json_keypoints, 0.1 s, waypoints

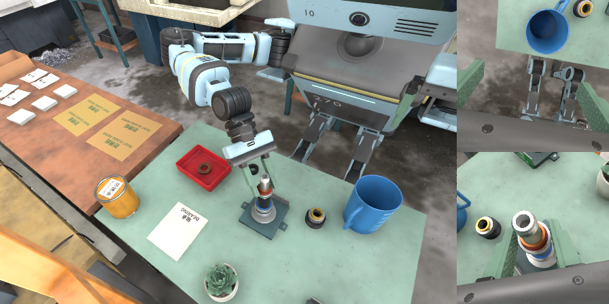R 547 -40 144, 34 64 -69, 88 -47 0, 38. L 384 199 306, 0 0 -100, 0 -100 0, 110. Base. Camera 823 114 625, -49 -45 -74, -59 80 -9
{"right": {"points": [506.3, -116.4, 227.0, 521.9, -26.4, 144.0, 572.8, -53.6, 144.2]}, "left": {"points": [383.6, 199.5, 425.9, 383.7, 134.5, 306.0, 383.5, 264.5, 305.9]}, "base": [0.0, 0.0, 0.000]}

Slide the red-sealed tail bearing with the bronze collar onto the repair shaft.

{"right": {"points": [507.2, -115.8, 211.9, 526.5, -28.2, 128.7, 569.1, -51.0, 128.6]}, "left": {"points": [383.6, 199.5, 426.1, 383.6, 134.5, 306.1, 383.5, 264.5, 306.1]}, "base": [0.0, 0.2, -0.001]}
